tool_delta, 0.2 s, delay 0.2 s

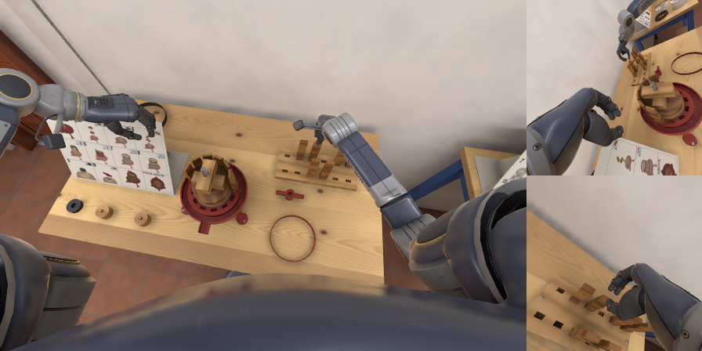R 195 675 454, 0 100 0, 17 0 99, 15, tips 15 35 123, 23 64 125, 6 64 124, -10 40 65, -21 39 58. L -312 497 350, 10 99 8, -89 13 -43, 17, tips 15 -31 124, 23 -62 126, 7 -63 125, -10 -40 66, -21 -40 59. Base. Head -5 65. Camera 844, 0 91 42, 100 0 0

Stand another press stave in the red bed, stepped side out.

R499500501500500501507t500494501i501502500m500501501r500500502l500500501 L487526467502493444501t500500500i500500500m500500500r500500500l500500500 B500500500
